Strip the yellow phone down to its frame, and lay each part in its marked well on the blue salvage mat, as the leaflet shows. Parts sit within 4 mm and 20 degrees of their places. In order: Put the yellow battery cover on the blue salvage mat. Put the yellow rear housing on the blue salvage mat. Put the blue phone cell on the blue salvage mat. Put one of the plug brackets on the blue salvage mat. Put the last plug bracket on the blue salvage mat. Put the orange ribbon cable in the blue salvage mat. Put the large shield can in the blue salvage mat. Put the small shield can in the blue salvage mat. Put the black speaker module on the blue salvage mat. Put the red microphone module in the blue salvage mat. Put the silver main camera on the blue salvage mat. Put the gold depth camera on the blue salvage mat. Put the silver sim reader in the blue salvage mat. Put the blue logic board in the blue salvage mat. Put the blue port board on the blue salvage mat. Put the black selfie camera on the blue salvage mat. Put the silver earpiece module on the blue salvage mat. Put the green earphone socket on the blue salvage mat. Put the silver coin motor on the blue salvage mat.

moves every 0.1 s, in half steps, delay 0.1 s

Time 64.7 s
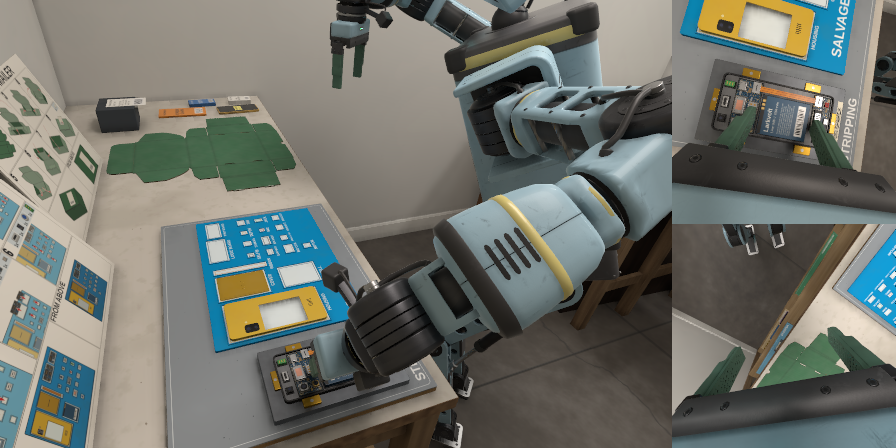C536 R512570492500600501457501410110e557528552 L510626336485587546594499533072e580537333

hold
L500500500500500500483
hold
hold
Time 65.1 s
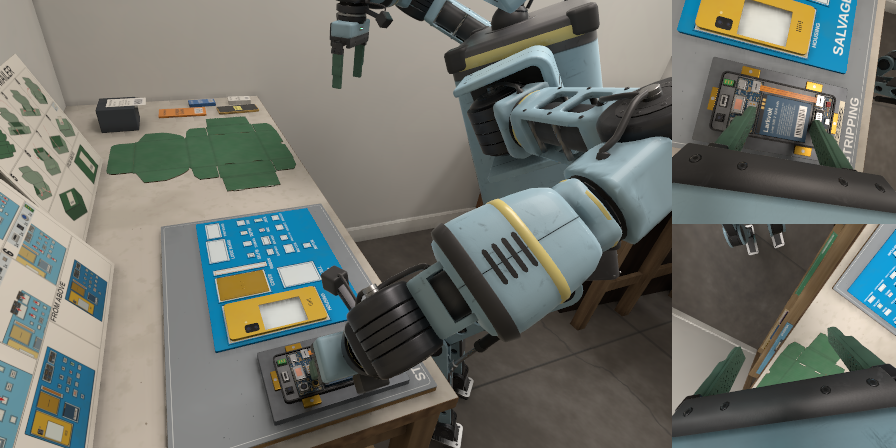C536 R512570492500600501457501410110e557528552 L510627336485587546594499533070e579538333

hold
hold
hold
L500488500
L500476504
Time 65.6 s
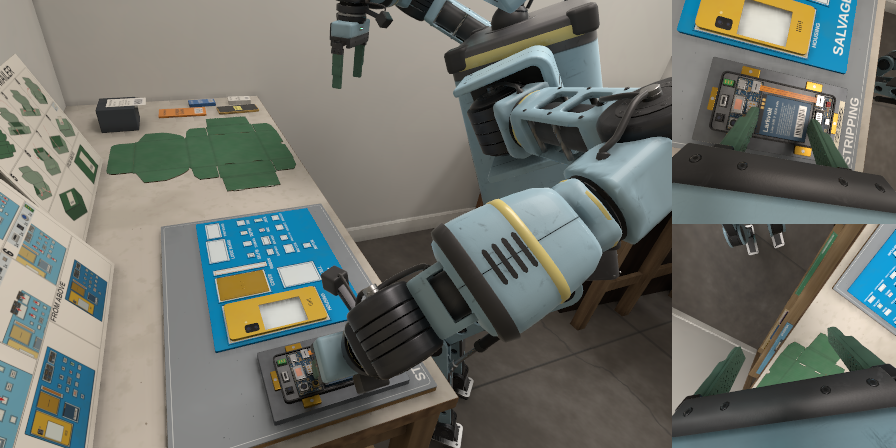C536 R512570492500600501457501410110e557528552 L510627336485587546594499533065e579538333

L494472519
L487476539
L478484559
L473490576
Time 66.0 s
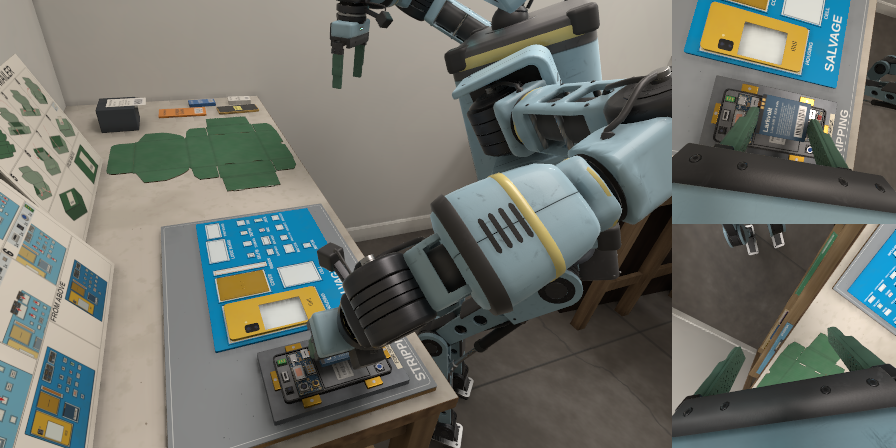C536 R512570492500600501457501410110e557528552 L508622341485587546594499533065e580534334

L467496590e480492503
L464500595
L463504597
L466508596
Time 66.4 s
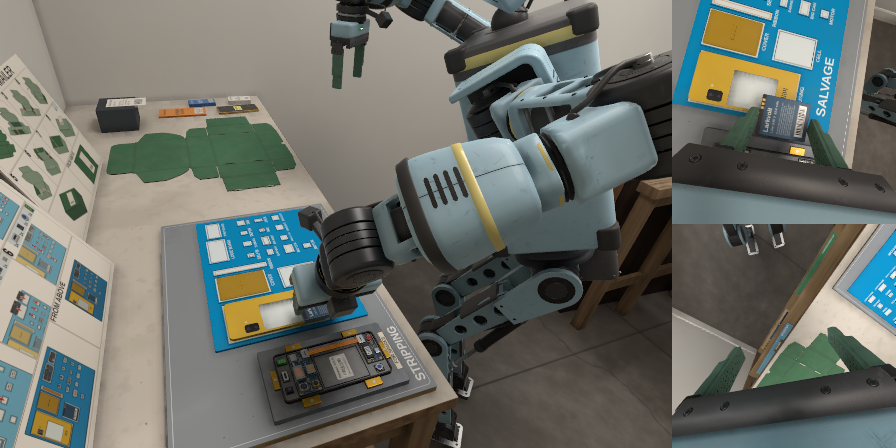C536 R512570492500600501457501410110e557528552 L500621362485588546594499533065e575532335

L467510590501498503500
L471512580
L476514567
L481518554
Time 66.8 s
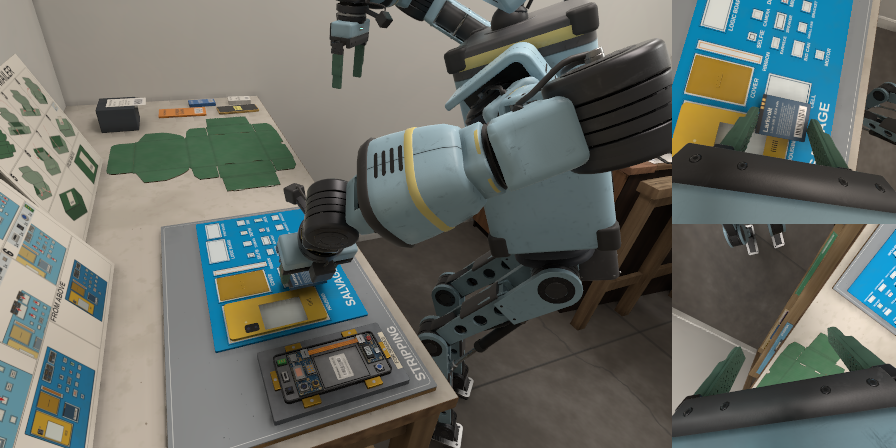C536 R512570492500600501457501410110e557528552 L493624381484587546594500534065e565532336

L488518537
L493516521
L495510509
hold
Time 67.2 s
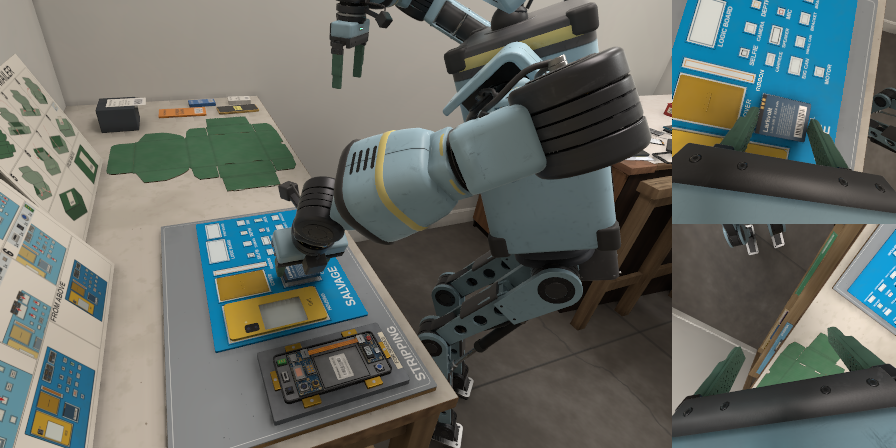C536 R512570492500600501457501410110e557528552 L491628388483587546594500534065e557534336

hold
hold
L503508499
L503514499
L501510498
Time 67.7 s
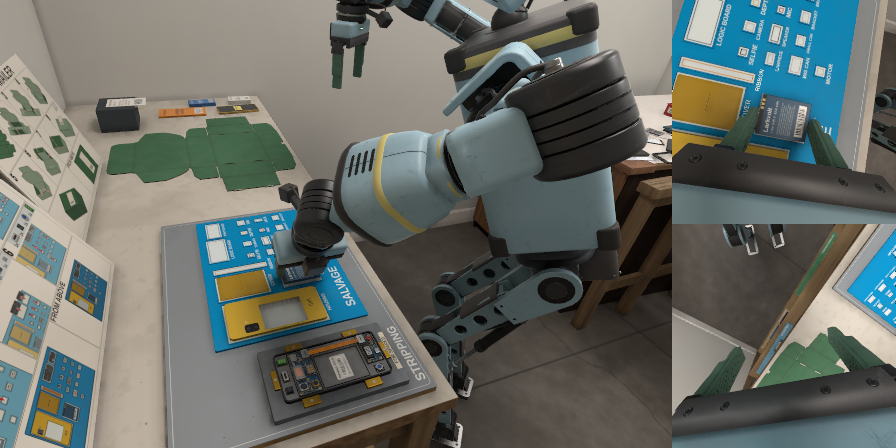C536 R512570492500600501457501410110e557528552 L491629388483587546594500534065e557534336

hold
L500500500
hold
L500500500500502500510
L500500500500502500506
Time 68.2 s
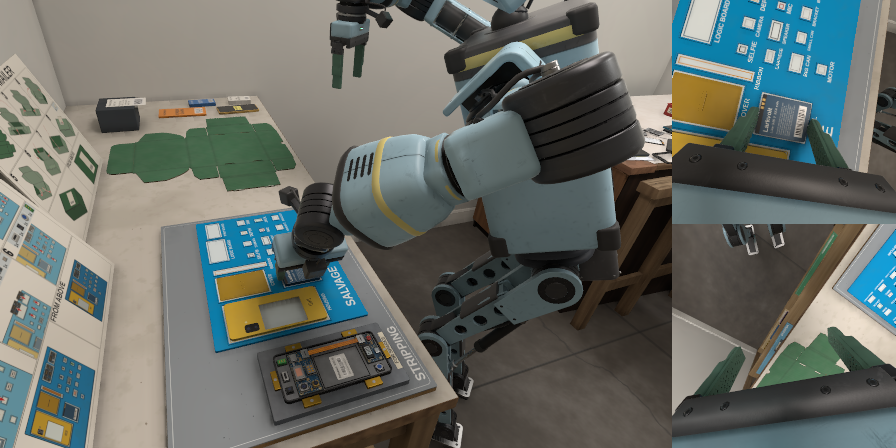C536 R512570492500600501457501410110e557528552 L491630388483587546594500534065e556535336

hold
hold
L500498500
L500490500
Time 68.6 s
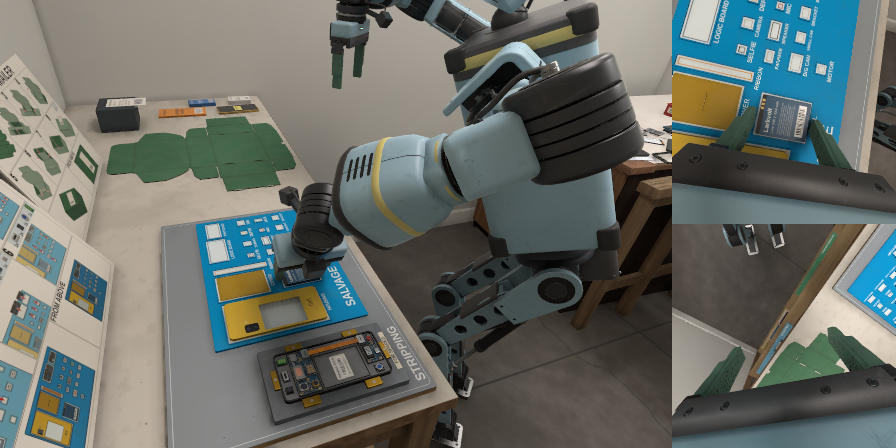C536 R512570492500600501457501410110e557528552 L491630388484587546594500533071e556535336

L502478497498500499500
L516470477490500494500
L533468454480500491460
L550476432471500490460e537442519
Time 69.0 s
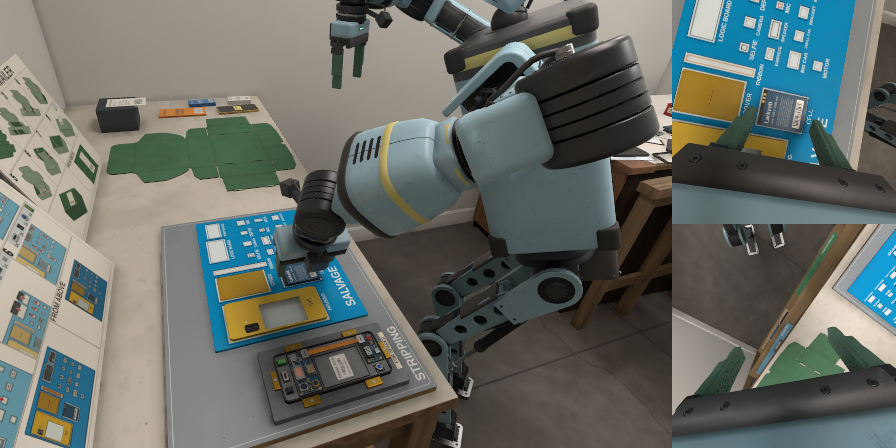C536 R512570492500600501457501410110e557528552 L493625384486590541594499533071e558532337

L563486414466500487460
L566496404464500486464
L565504406464500486500
L557510420468500487500
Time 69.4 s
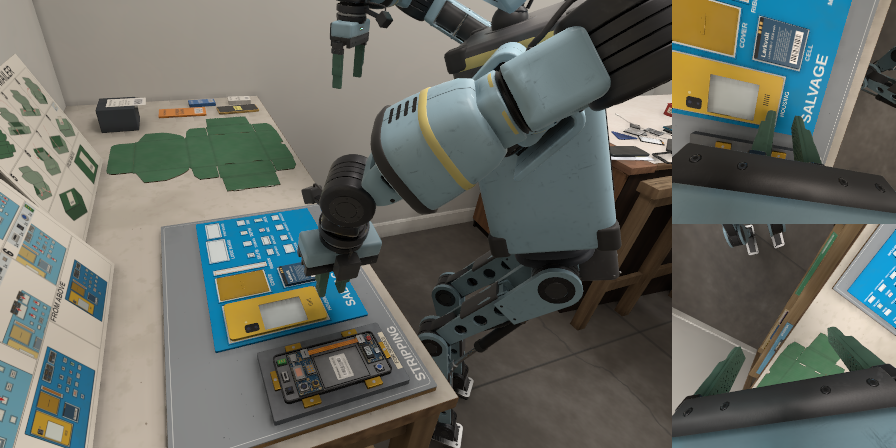C536 R512570492500600501457501410110e557528552 L506622365494598517594500533016e566518342

L544514435472500489500
L530520455479500493500
L518520473485500494500
L509514489
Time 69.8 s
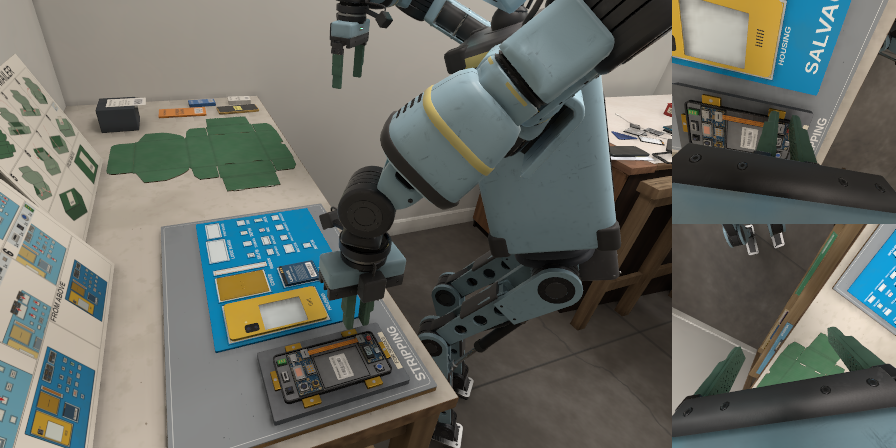C536 R512570492500600501457501410110e557528552 L515625353501600499594499534015e565511348

L502504497497500498500
hold
L500500500
hold
L497504501
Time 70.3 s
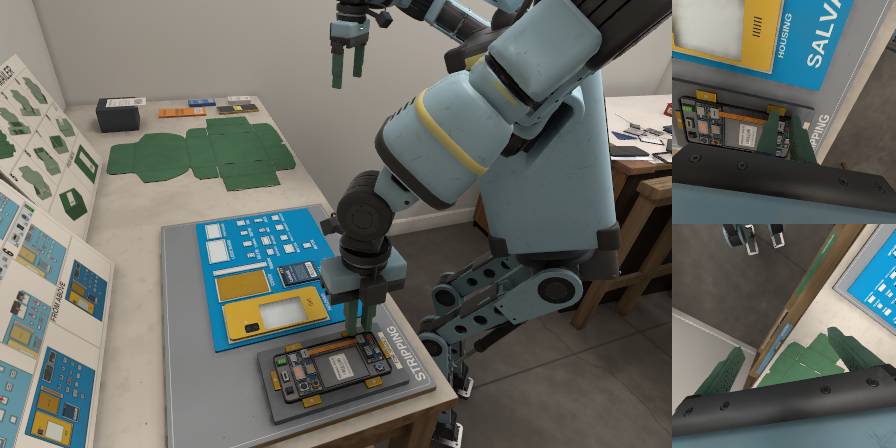C536 R512570492500600501457501410110e557528552 L516626352503600496594499533015e562510348

L497506501502500501500
L498510499
L498512499
hold
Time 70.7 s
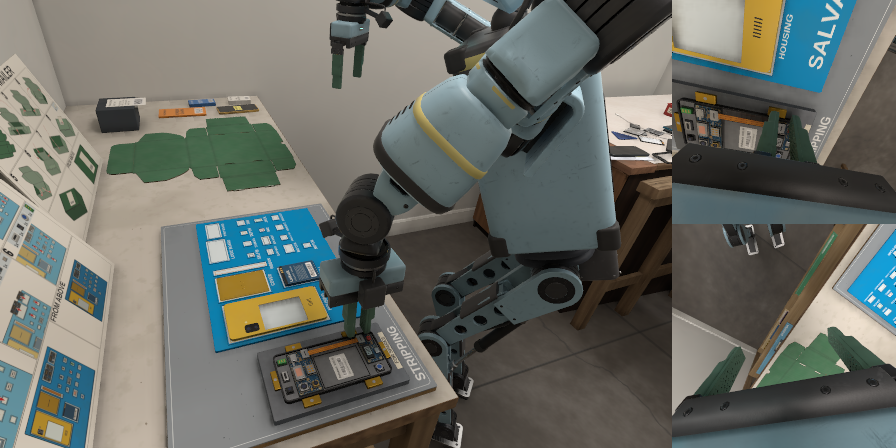C536 R512570492500600501457501410110e557528552 L515628352502600497594499533015e561511348

hold
L500502500499500502491
hold
hold
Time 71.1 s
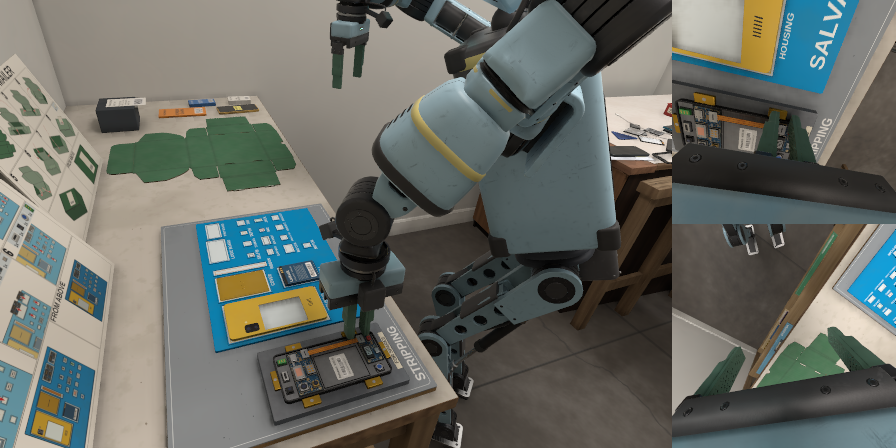C536 R512570492500600501457501410110e557528552 L515628352502600496594500533010e561511348

hold
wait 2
L500492500
L498480503
L490474522500500500504
